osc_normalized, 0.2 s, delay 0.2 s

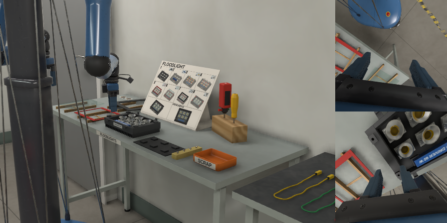R 269 -153 83, 1 -1 -100, -80 -60 0, 42. L 251 208 182, 0 0 -100, 0 100 0, 94. Base. Camera -1382 -1039 557, 91 34 -26, 35 -94 0

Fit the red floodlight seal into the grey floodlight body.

[0.044, 0.225, -0.001, 0.002, 0.001, -0.392, 0.37, 0.000, 0.000, 0.000, 0.000, 0.000, 0.000, -1.00, 0.000, 0.000, 0.000]
